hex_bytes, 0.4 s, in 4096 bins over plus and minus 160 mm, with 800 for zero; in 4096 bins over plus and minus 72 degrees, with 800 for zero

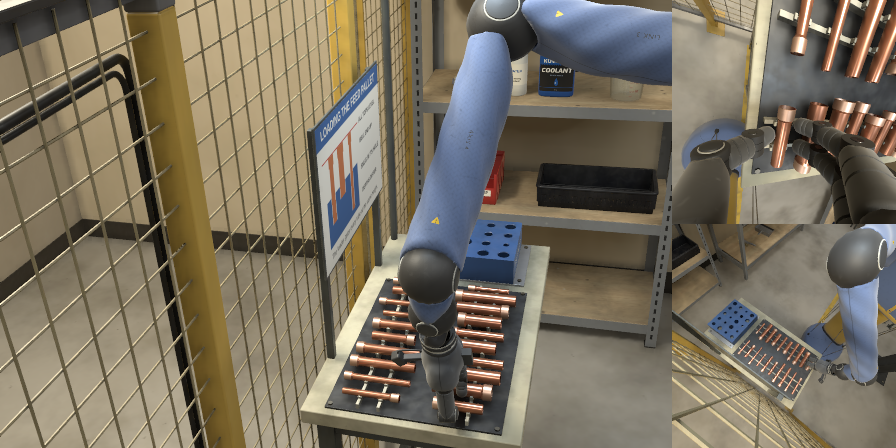R 145 938 1103, 16 94 31, 17 -33 93, 23, tips 0 -23 177, 15 22 178, -15 22 178. Base. Camera 976, -3 46 89, 100 7 0

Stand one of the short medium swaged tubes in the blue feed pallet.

7FB7F8843800800800D8A800800800800800800800800800800800800
